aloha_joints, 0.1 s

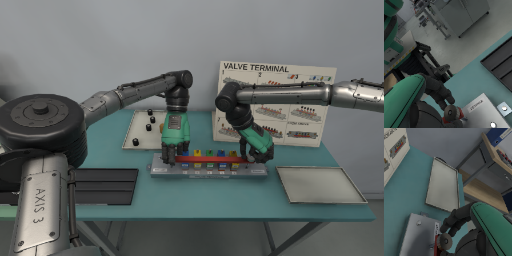R joints 115 2 -119 73 112 -107 172, 477 -46 93, -1 1 -100, -34 -94 0, 25, tips 7 27 124, 25 66 125, 6 69 125, -9 39 59, -22 39 54. L joints 105 33 -107 71 122 -111 -143, 475 203 92, -1 0 -100, 100 -4 -1, 26, tips 20 -26 124, 24 -69 125, 5 -66 124, -10 -40 59, -22 -41 53. Torso joints 246. Base. Camera 121 159 535, 73 -3 -68, -1 -100 4
[1.825, 0.568, -1.873, 1.247, 2.132, -1.932, -2.503, 0.27, 0.020, -0.026, 0.124, 0.024, -0.069, 0.125, 0.005, -0.066, 0.124, -0.010, -0.040, 0.059, -0.022, -0.041, 0.053, 1.999, 0.040, -2.072, 1.277, 1.952, -1.859, 2.994, 0.26, 0.007, 0.027, 0.124, 0.025, 0.066, 0.125, 0.006, 0.069, 0.125, -0.009, 0.039, 0.059, -0.022, 0.039, 0.054, 0.246, 0.000, 0.000, 0.000]

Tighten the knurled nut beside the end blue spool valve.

[1.825, 0.568, -1.873, 1.246, 2.133, -1.931, -2.503, 0.31, 0.020, -0.025, 0.124, 0.024, -0.069, 0.125, 0.005, -0.068, 0.125, -0.010, -0.040, 0.060, -0.021, -0.041, 0.054, 1.999, 0.039, -2.072, 1.276, 1.952, -1.859, 2.994, 0.34, 0.013, 0.023, 0.124, 0.024, 0.070, 0.125, 0.006, 0.071, 0.125, -0.009, 0.040, 0.062, -0.021, 0.039, 0.056, 0.246, 0.000, 0.000, 0.000]
